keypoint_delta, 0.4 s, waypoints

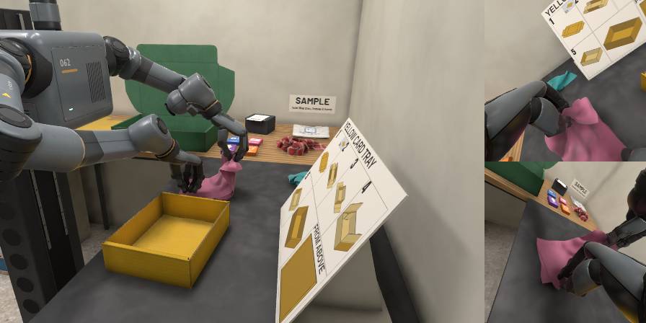R -157 403 854, 3 100 3, 66 -4 75, 0, tips 14 40 123, 24 49 124, 6 51 124, -13 52 121. L -25 331 903, -1 100 0, -100 -1 6, 0, tips 17 -40 122, 24 -58 124, 6 -55 125, -13 -52 121. Base. Camera 444, 0 35 93, 100 -1 0

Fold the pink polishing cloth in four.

R500500500t501503499i500504501m500500500r500500500 L495503501495501500504501500t500494498i500505498m500503499r500500500 B500500500
